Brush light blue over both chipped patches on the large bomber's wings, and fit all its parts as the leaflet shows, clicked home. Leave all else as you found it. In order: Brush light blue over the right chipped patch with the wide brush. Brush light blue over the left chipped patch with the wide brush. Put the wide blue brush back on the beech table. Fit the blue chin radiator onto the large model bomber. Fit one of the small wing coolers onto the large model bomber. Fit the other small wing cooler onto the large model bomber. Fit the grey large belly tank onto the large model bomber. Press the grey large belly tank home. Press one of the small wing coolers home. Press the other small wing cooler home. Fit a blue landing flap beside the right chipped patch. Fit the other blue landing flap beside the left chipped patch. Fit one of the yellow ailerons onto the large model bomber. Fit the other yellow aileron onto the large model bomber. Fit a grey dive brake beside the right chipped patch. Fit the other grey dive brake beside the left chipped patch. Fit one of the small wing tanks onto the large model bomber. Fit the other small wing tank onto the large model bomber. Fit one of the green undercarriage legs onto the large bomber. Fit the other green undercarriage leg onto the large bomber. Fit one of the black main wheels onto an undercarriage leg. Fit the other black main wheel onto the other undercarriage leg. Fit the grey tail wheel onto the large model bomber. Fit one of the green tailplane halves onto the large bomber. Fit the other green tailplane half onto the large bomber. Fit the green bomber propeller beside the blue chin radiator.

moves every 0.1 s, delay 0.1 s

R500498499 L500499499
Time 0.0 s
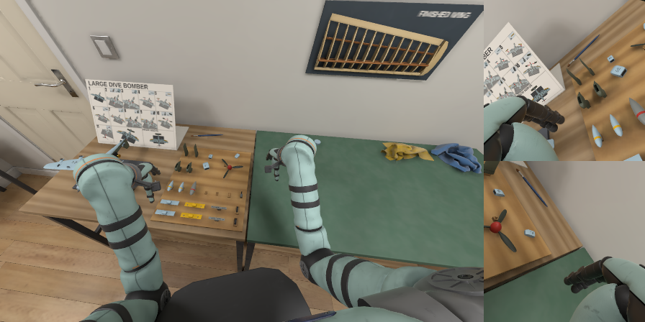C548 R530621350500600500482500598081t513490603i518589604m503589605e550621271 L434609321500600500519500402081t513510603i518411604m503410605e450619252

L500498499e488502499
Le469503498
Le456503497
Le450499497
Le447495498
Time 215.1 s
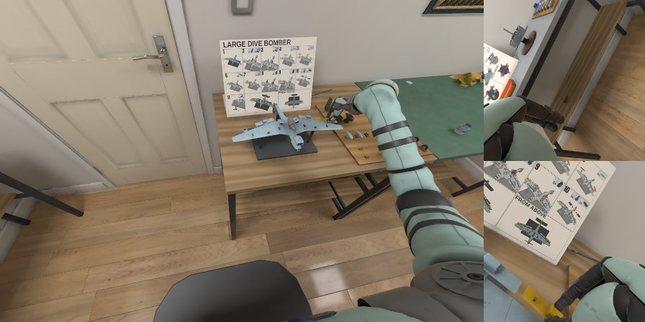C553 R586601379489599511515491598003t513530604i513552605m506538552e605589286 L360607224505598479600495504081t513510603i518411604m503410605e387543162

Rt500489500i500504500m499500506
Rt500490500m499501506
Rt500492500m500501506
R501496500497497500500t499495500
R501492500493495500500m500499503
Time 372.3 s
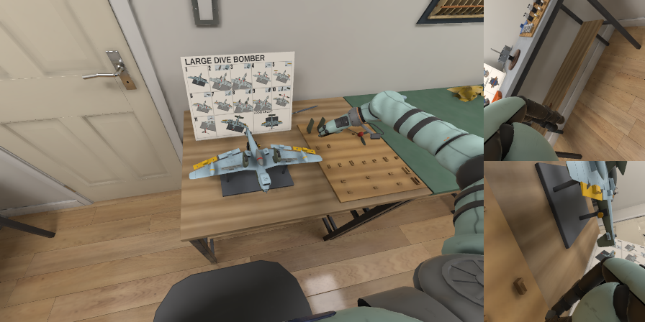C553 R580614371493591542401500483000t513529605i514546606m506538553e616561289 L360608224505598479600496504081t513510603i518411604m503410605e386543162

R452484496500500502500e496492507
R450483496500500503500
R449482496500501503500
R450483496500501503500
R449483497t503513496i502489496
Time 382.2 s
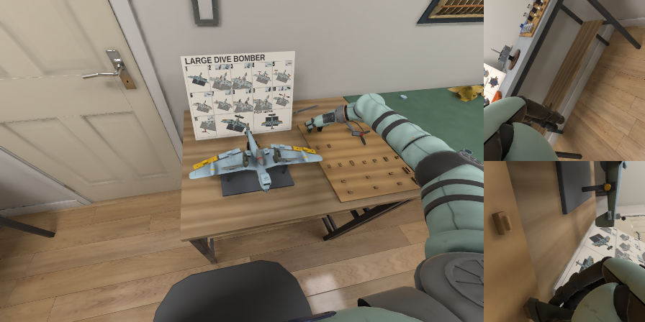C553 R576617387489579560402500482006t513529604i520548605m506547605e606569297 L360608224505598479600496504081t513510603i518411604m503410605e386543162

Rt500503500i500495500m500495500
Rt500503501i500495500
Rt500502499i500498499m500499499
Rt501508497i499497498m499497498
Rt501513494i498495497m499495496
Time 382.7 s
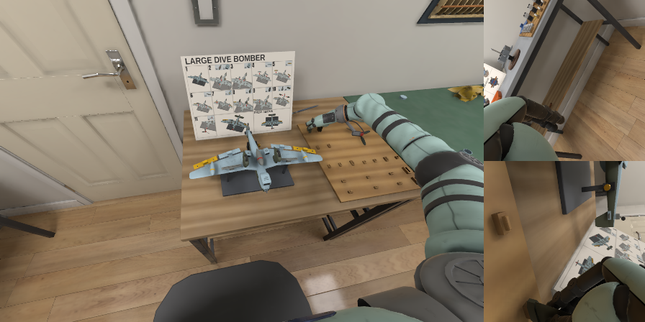C553 R576617387489579560402500482001t513530605i520544606m506543605e606569297 L360608224505598479600495504081t513510603i518411604m503410605e386543162

Rt502514494i498494497m499494496
R501496499i498493497m499493497
R501494499
R500491499t501512496i498492497
R500489499m500494497
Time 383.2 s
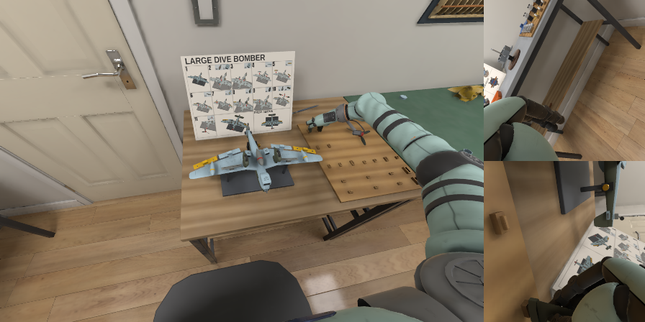C553 R576616387489579560402500482000t513532603i520544605m505543605e606568296 L360608224505598479600496504081t513510603i518411604m503410605e386543162

R500486499
R500485499
R500490499
hold
hold
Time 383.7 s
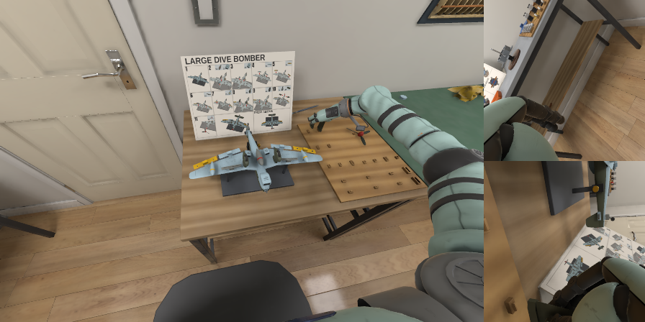C553 R576611387489579560402500482000t513532604i520544605m505542605e608566296 L360608224505598479600496504081t513510603i518411604m503410605e386543162

hold
R499488499e503491500
R497477498
R489473495499500498500
R479473493499499495500
R473479492498498489500
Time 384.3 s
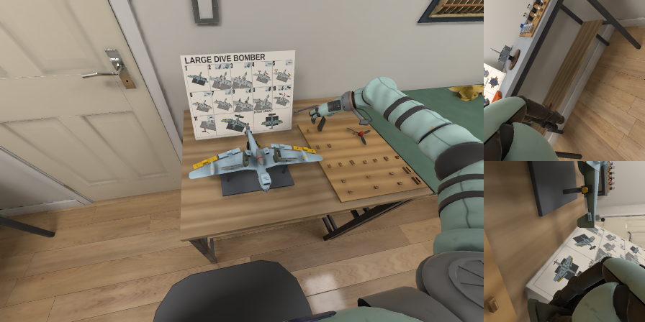C553 R573603386490580559402501482000t513532604i520543605m506542605e610560295 L360607224505598479600496504081t513510603i518411604m503410605e386543161

R468485491497497485500
R463490490497497483500
R460493489498497483500
R458494488499498483500
R457494487499497482500e475484519
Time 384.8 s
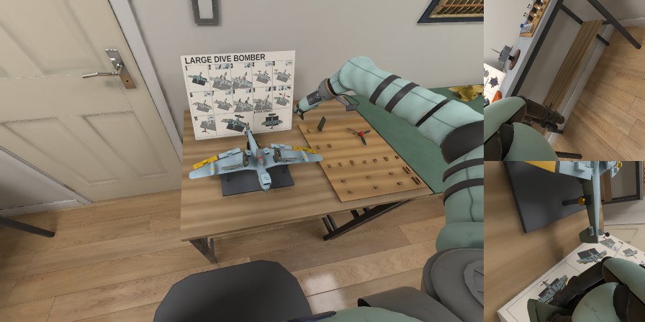C553 R556596382510582556406527477000t513532604i520543605m506542605e606551301 L360608224505598479600496504081t513510603i518411604m503410605e387543162

R457494487499497482500
R456495487500498482500
R456496487501498483500
R457495488501497483500
R457495488501497482500
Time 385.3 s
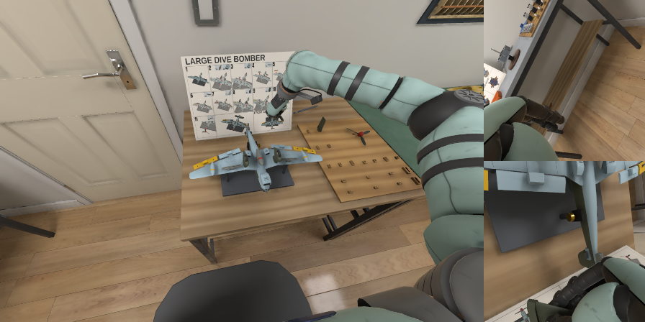C553 R533595375534574557422556474000t513532604i520543605m506542605e589544311 L360608224505598479600496504081t513510603i518411604m503410605e387543162

R457496487502497482500t501513495i499494498
R457496486503498483500
R458496486504498483500
R459496487504497483500
R461498488505497483500
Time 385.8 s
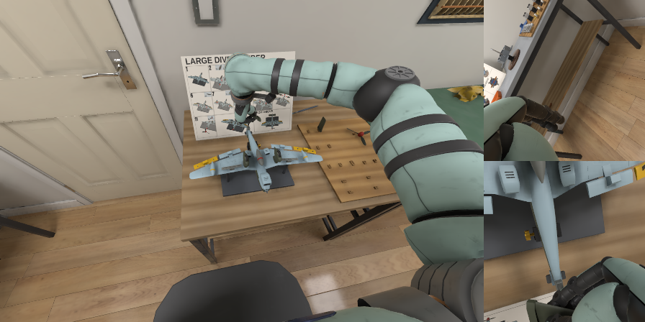C553 R510592369554556562447580474000t513532604i520543605m506542605e561539318 L360608224505598479600495504081t513510603i518411604m503410605e387543162

R466502489505497484500
R471506490506497484500
R476515492506497484500
R480524493507497484500
R490530495507497485500
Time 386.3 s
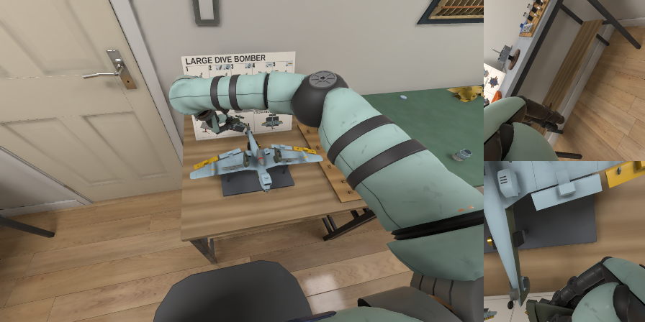C553 R492595364565531570476595480000t513532604i520543605m506543605e533542314 L360608224505598479600495504081t513510603i518411604m503410605e387543162

R501532498507497486500
R510527500505498490500
R516519501503499495500
R520510502502499498500
R520504502e513498508
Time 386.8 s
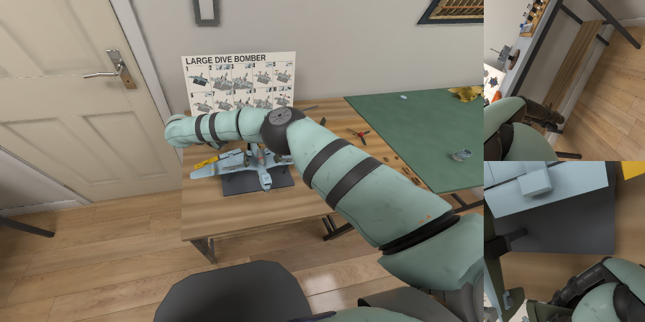C553 R492609364567508574498599490000t513532604i521543605m506543605e523554310 L360608224505598479600495504081t513510603i518411604m503410605e387543162

R513500501e507496505
hold
hold
hold
R502499500501503502500
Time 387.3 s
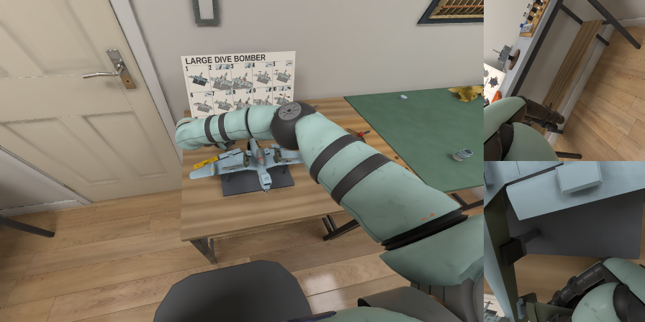C553 R497610365566507575499600491000t513532604i521543605m506543605e527553312 L360608224505598479600495504081t513510603i518411604m503410605e387543162

R504499501502505504500
R505499500501503504500
R505499500
R504499500
R504498500
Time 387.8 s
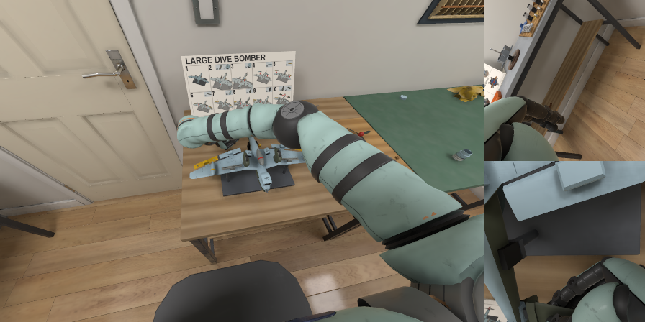C553 R498611365569509572494600492000t513532604i521543605m506543605e528553312 L360608224505598479600495504081t513510603i518411604m503410605e387543162

R505498500
R505498500
R504499499
R504499500t502513495i498493497
R505499500
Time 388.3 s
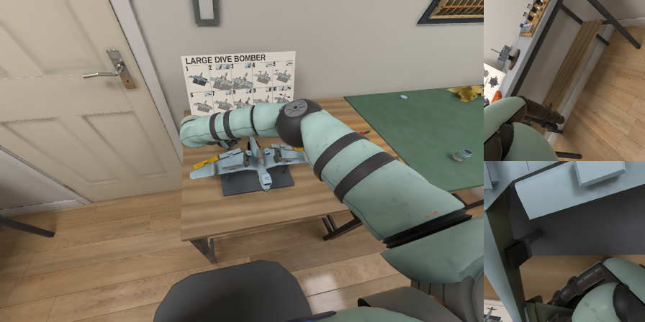C553 R500611365569509572494600492000t512532604i520543605m506543605e530552313 L360608224505598479600495504081t513510603i518411604m503410605e387543162

R506499500
hold
hold
R503498500
R501498500t502510497i498496498m499496498
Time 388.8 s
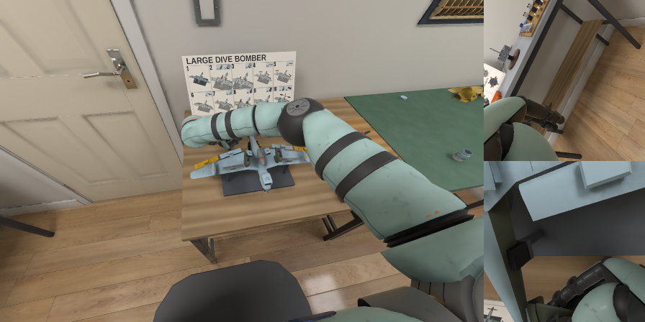C553 R501611365569509572494600492000t512531604i520543605m505542605e531552314 L360608224505598479600495504081t513510603i518411604m503410605e388543162

R501499500t501503499i499498499m500499499
Rt500499500i500501500m500501500
Rt500499500
Rt500498500i500502500m500502500
Rt500498500i500502500m500503500
Rt500494500i500507500m500508500
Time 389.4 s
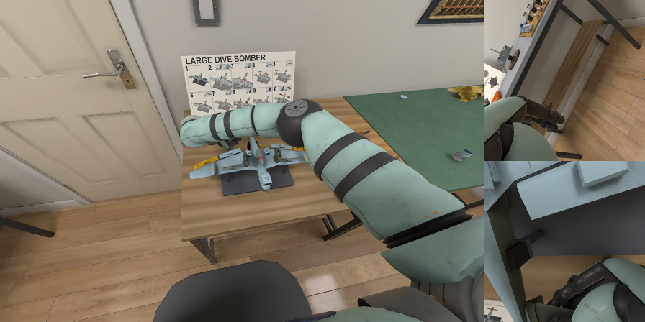C553 R500611365569509572494600492003t512529604i520544605m505544605e530552313 L360608224505598479600495504081t513510603i518411604m503410605e387543162

Rt500492500i500509500m500510500
Rt500494500i500508500
Rt500499500
R500498499
R498498498i500501500
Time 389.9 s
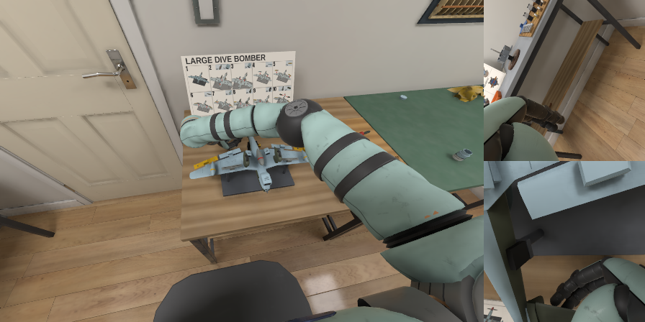C553 R500611365569509572494600492019t512522604i520554605m505554605e530552313 L360608224505598479600495504081t513510603i518411604m503410605e387543162

R494498498
R486499496
R479498494
R478496493499503501500
R481493492497507503500
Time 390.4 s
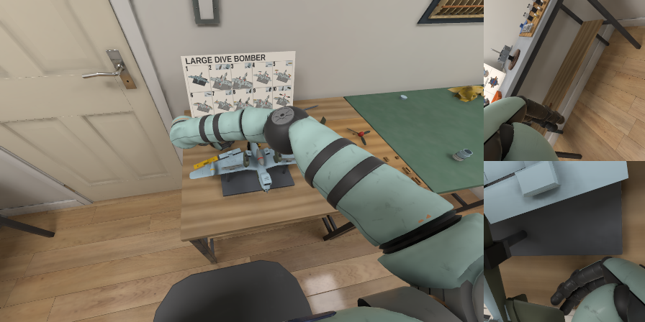C553 R492610364570510571494600492018t512524604i520554605m505554605e524554310 L360608224505598479600495504081t513510603i518411604m503410605e387543162

R491490491495511506500
R500488490494513508500
R505488491494515508500
R507487492495515509500
R506487491495515509500
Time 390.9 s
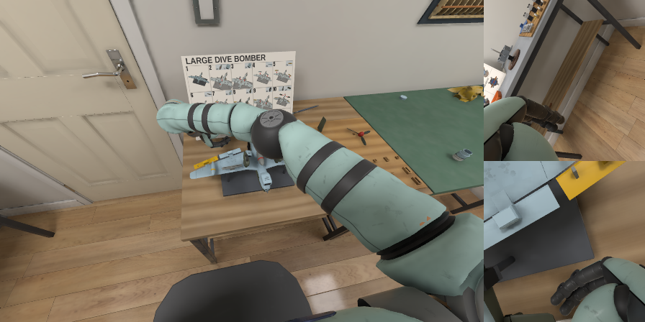C553 R490606359582525551479597485018t512524604i520554605m505554605e517553307 L360608224505598479600495504081t513510603i518411604m503410605e387543162

R506487491495516509500
R507487491496516509500
R507487491497515510500
R507487492497516510500
R507488492497516510500
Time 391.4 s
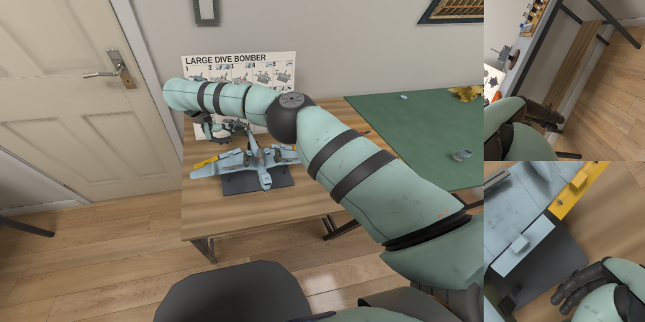C553 R493600354587544524458590487018t512524604i520554605m505554605e524547311 L360608224505598479600495504081t513510603i518411604m503410605e387543162

R508489492498516510500e521486507
R509489493499516510500
R510488494500516510500
R510489495500515511500
R511490495500515511500
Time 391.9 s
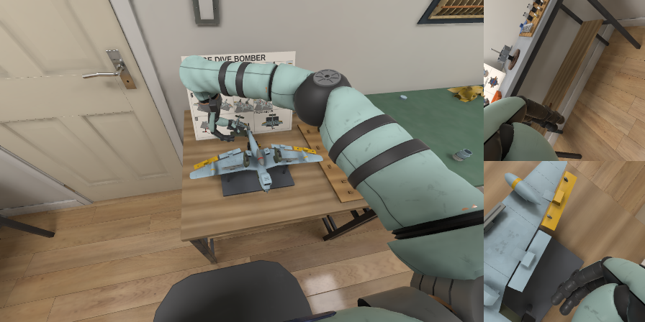C553 R496595349580560498440580501018t512524604i520554605m505554605e536540315 L360608224505598479600495504081t513510603i518411604m503410605e387543162

R512491496501516510500
R512491497501516510500
R513491497502516510500
R513491498503516510500
R513492499503515510500
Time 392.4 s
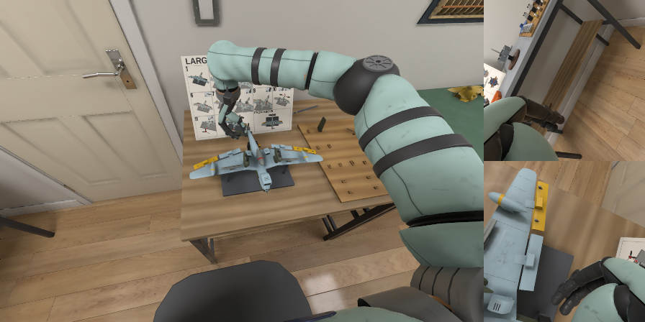C553 R502591347563575479429566523018t512524604i520554605m505554605e553536318 L360608224505598479600495504081t513510603i518411604m503410605e387543162

R513493499504515510500
R513494500504515509500
R514494500505515509500
R515494500506516509500
R515494501506516508500
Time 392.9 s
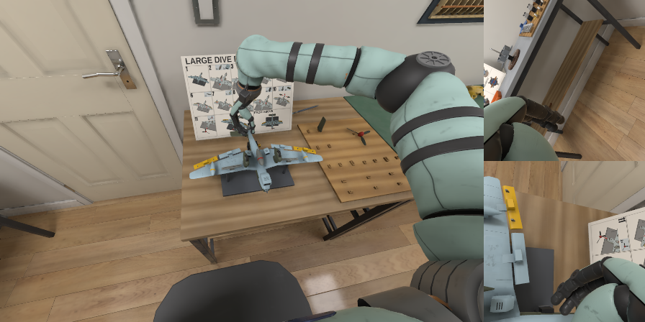C553 R508589347541587471429550549018t512524604i520554605m505554605e571534316 L360608224505598479600495504081t513510603i518411604m503410605e387543162

R515494501506515507500
R515495502507515507500
R516495502507515507500
R517495502508515507500
R516496502508515506500
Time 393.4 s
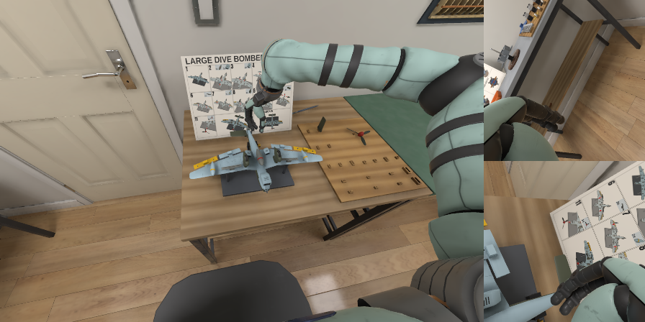C553 R515587349520595474441532574018t512524604i520554605m505554605e586532312 L360608224505598479600495504081t513510603i518411604m503410605e387543162

R516496503508515505500
R516496503509515505500
R516496502509516505500
R515496502509515504500
R514496502509514503500
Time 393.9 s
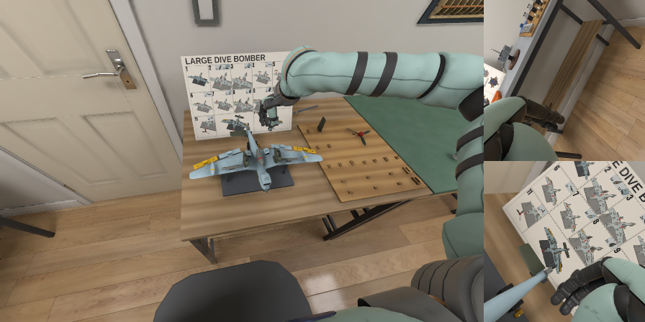C553 R523585351504599487464513592018t512524604i520554605m505554605e597530306 L360608224505598479600495504081t513510603i518411604m503410605e387543162

R513496501508513502500
R510497501507510501500
R507498500505507501500
R504498500
hold
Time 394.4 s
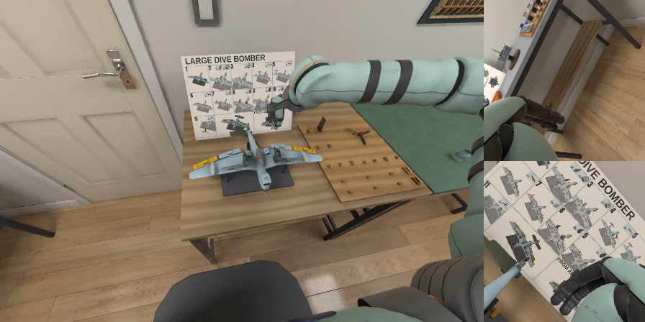C553 R527585352499600500482500598018t512524604i520554605m505554605e601529302 L360608224505598479600495504081t513510603i518411604m503410605e387543162

hold
hold
B498496500
B493486500
B486472501
B480461502
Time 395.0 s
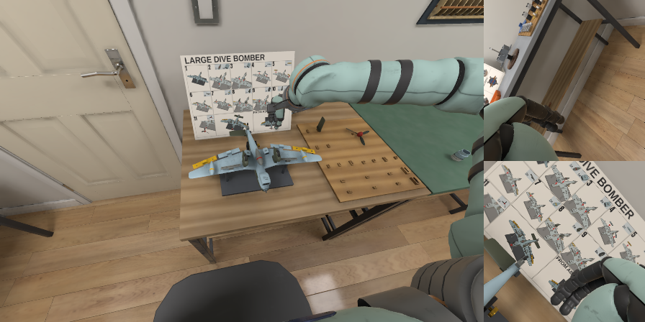C553 R528584352500600499482501598018t512524604i520554605m505554605e604529302 L361609224506598479600495503081t513510603i518411604m503410605e389543161

B477456502
B477457501
B481464501
R494499501500500499500 B488476501
B495490500
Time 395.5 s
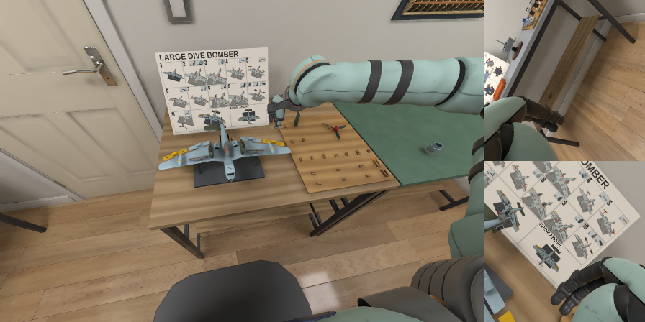C553 R527584353499600500482500598018t512524604i520554605m505554605e598529303 L359607225504598479600496504081t513510603i518411604m503410605e384543163

hold
hold
hold
hold
hold
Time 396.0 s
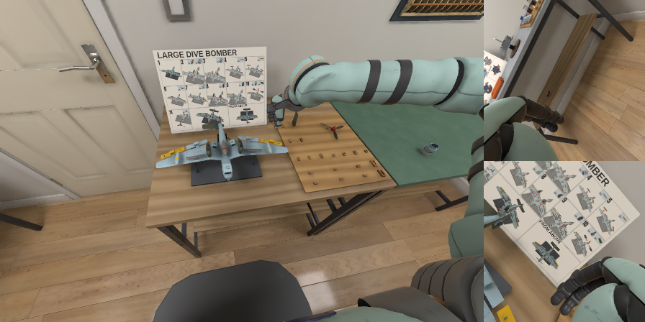C553 R528584352500600499482501598018t512524604i520554605m505554605e602529302 L360608224506598479600495503081t513510603i518411604m503410605e388543162

R502499499
hold
hold
hold
R501488498
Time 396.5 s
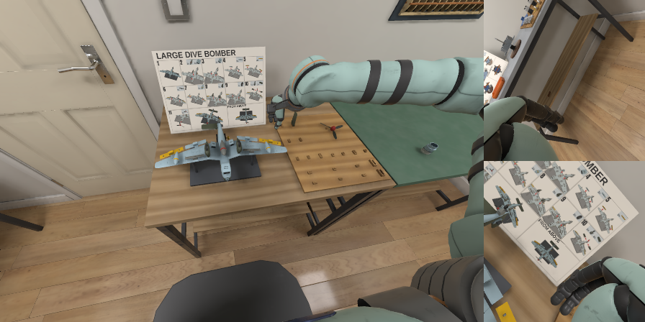C553 R528584352500600500482500598018t512524604i520554605m505554605e601529302 L360608224505598479600495504081t513510603i518411604m503410605e387543162

R504479500
R511483510
R517492519500502500500
R516499518501509501500
R511503513501515502500
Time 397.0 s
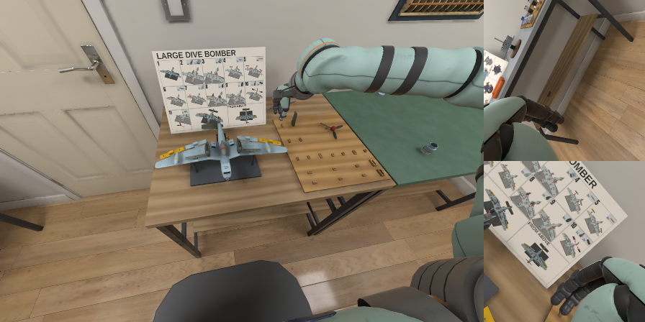C553 R531578357500600500483500599018t512524604i520554605m505554605e603527301 L360608224505598479600495504081t513510603i518411604m503410605e387543162

R509503511500518502500
R509503510500518502500
R509503510501518502500
R510504512501518502500
R511504513501518502500
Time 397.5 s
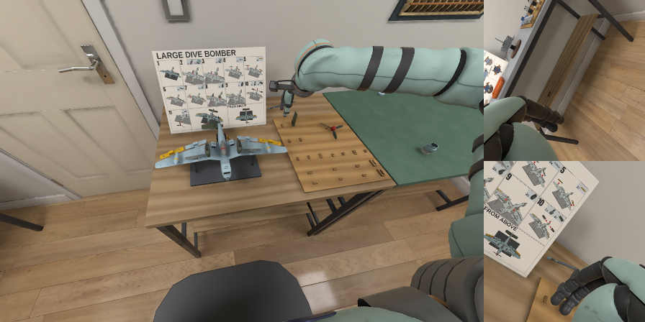C553 R537581364496600501515500599018t512524604i520554605m505554605e600528303 L360608224505598479600495504081t513510603i518411604m503410605e387543162

R511505514501518502500
R512505514501518502500
R512506515501518502500
R513506516502518502500
R513507516502518502500
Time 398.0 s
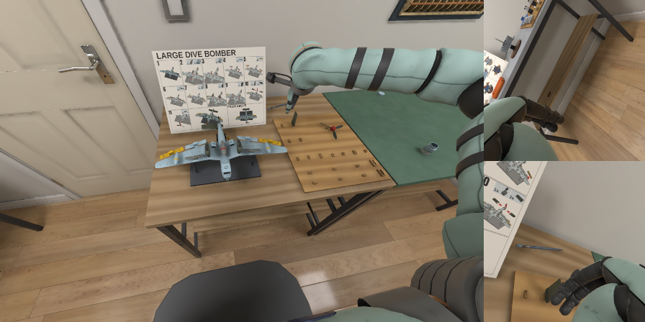C553 R542584372492600504548501588018t512524604i520554605m505554605e595529306 L360608224505598479600495504081t513510603i518411604m503410605e387543162

R514507516502518501500
R514507517502518501500
R513506517502518501500
R513506517502518501500
R514507517502518501500
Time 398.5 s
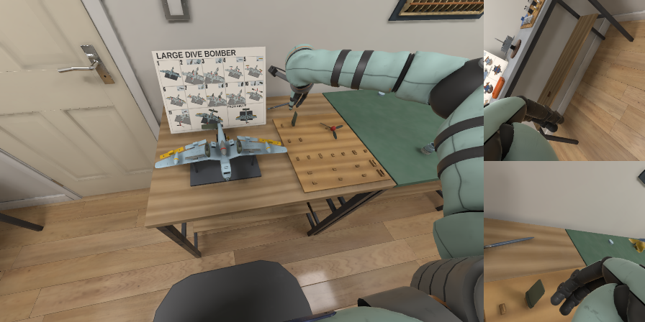C553 R549589382491599509575500566018t512524604i520554605m505554605e588532311 L360608224505598479600495504081t513510603i518411604m503410605e387543162

R514507516503517501500
R513507516503517501500
R512507516503518501500
R511508514503518501500
R509510513502517501500
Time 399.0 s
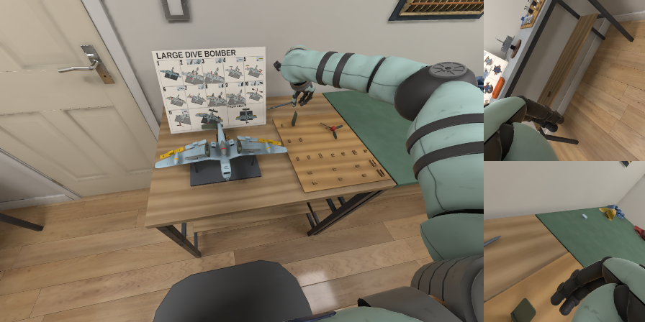C553 R556594392493599516593500537018t512524604i520554605m505554605e579537315 L360608224505598479600495504081t513510603i518411604m503410605e387543162

R509516511502512500500
R508520509502507499500
R505521505501503500500
R502519501
R502510500
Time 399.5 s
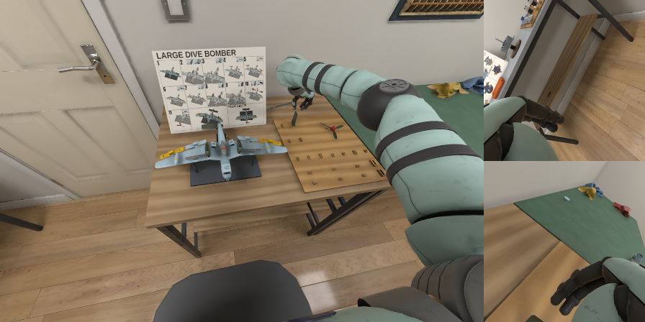C553 R560603398496598519598501518018t512524604i520554605m505554605e569545318 L360608224505598479600495504081t513510603i518411604m503410605e387543161

R501502499
hold
hold
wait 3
R502499499
hold
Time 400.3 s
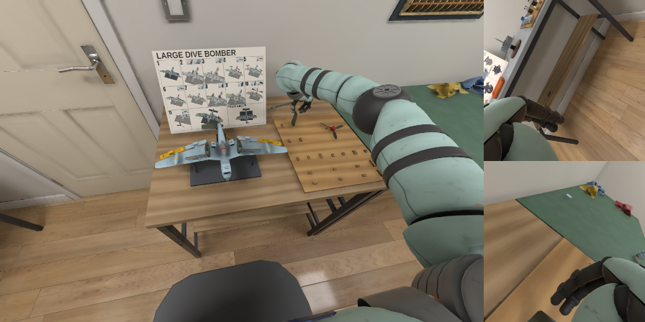C553 R560606398496598519598501518018t512524604i520554605m505554605e568547318 L360608224505598479600495504081t513510603i518411604m503410605e387543161

hold
hold
R501507498501500499500
R501516498
R501518499
R501515499e492508500
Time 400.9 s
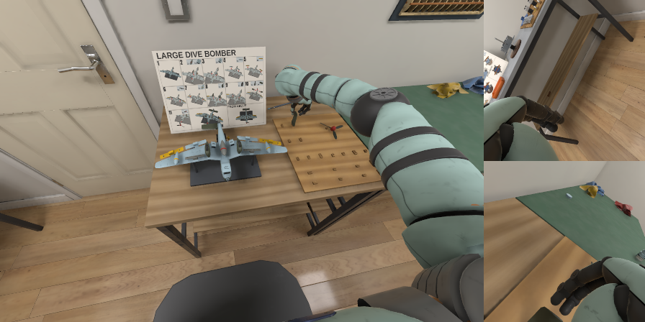C553 R561610398497598520598500518018t512524604i520554605m505554605e567549318 L360608224505598479600495504081t513510603i518411604m503410605e387543162

R501512499e493506500
R501510498
R501506498
R501501499
hold
